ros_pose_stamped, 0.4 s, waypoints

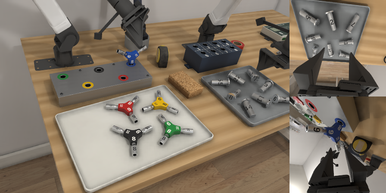R 164 -63 101, 69 48 -53, -70 31 -64, 36. L 397 296 110, 0 0 -100, 3 100 0, 75. Camera 853 -373 500, -68 36 -64, 38 92 11
right_pose: {position: {x: 0.1641, y: -0.0635, z: 0.1010}, orientation: {x: -0.586, y: 0.650, z: -0.061, w: 0.479}}
right_gripper: {position: 0.0360}
left_pose: {position: {x: 0.3966, y: 0.2964, z: 0.1096}, orientation: {x: -0.015, y: -1.000, z: 0.001, w: 0.002}}
left_gripper: {position: 0.0750}

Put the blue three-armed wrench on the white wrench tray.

right_pose: {position: {x: 0.1761, y: -0.0555, z: 0.0937}, orientation: {x: -0.585, y: 0.650, z: -0.059, w: 0.481}}
right_gripper: {position: 0.0300}
